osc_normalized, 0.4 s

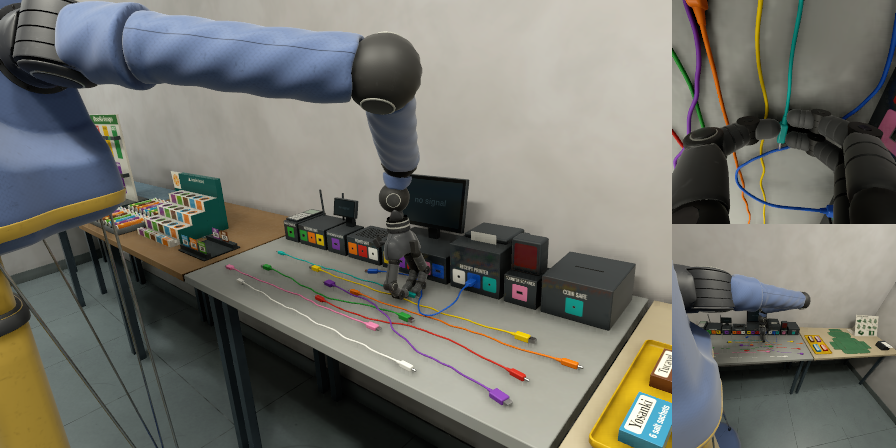R 611 -609 3, -2 -11 -99, 98 -17 0, 6, tips 0 -16 158, 15 12 159, -15 13 160. Base. Camera -368 -1119 570, 77 56 -31, 57 -82 -9

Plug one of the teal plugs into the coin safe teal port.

[0.001, 0.024, 0.005, 0.000, 0.000, 0.000, 1.00, 0.000, 0.084, -0.057, 0.000, -0.065, -0.041, 0.000, -0.066, -0.046, 0.000, 0.000, 0.000]
